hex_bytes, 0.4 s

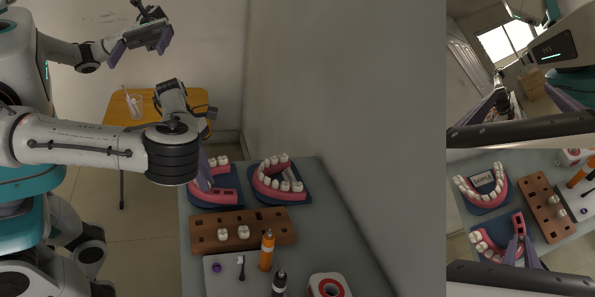R -32 633 691, 31 94 -14, -41 0 -91, 16. L -218 360 869, -6 7 -100, -95 31 8, 128. Base. Camera 690, 1 60 80, 100 -2 0

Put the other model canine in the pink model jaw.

7EE7FE836800800800B65800800800800800800000800800800
